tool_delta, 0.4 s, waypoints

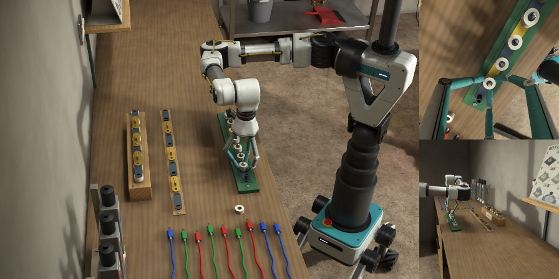R 114 1145 1339, 0 100 0, 99 0 14, 26, tips 0 -19 199, 17 10 200, -17 11 199. Base. Camera 1185, 0 61 79, 100 0 0

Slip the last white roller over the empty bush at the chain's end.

R491498455500500500514t500493500i506504500m494503500 B500500500
